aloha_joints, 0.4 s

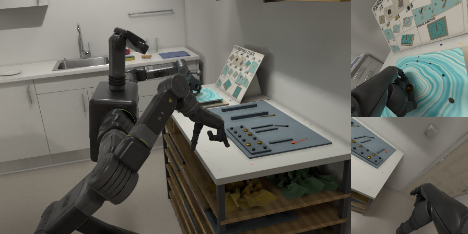R joints 130 90 -81 134 93 -93 44, 339 -337 186, 0 1 -100, 100 0 0, 65, tips 15 -9 124, 15 99 126, 7 44 74, -10 40 66, -21 39 60. L joints 113 94 -101 91 62 -69 49, 426 653 37, -1 0 -100, -67 -74 1, 10, tips 18 -29 107, 18 -63 108, 7 -45 63, -10 -42 56, -22 -41 51. Torso joints 203. Base. Camera 181 -1267 645, 6 93 -36, 99 -9 -7
[1.970, 1.640, -1.765, 1.595, 1.078, -1.205, 0.860, 0.10, 0.018, -0.029, 0.107, 0.018, -0.063, 0.108, 0.007, -0.045, 0.063, -0.010, -0.042, 0.056, -0.022, -0.041, 0.051, 2.273, 1.576, -1.417, 2.347, 1.630, -1.623, 0.776, 0.68, 0.015, -0.009, 0.124, 0.015, 0.099, 0.126, 0.007, 0.044, 0.074, -0.010, 0.040, 0.066, -0.021, 0.039, 0.060, 0.203, 0.000, 0.000, 0.000]

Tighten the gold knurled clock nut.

[1.947, 1.659, -1.735, 1.366, 1.675, -1.012, -0.227, 0.00, 0.019, -0.039, 0.102, 0.020, -0.053, 0.103, 0.007, -0.045, 0.063, -0.011, -0.043, 0.056, -0.021, -0.041, 0.051, 2.273, 1.575, -1.417, 2.347, 1.630, -1.624, 0.776, 0.67, 0.015, -0.009, 0.124, 0.015, 0.103, 0.125, 0.007, 0.044, 0.074, -0.010, 0.040, 0.065, -0.021, 0.039, 0.060, 0.203, 0.000, 0.000, 0.000]
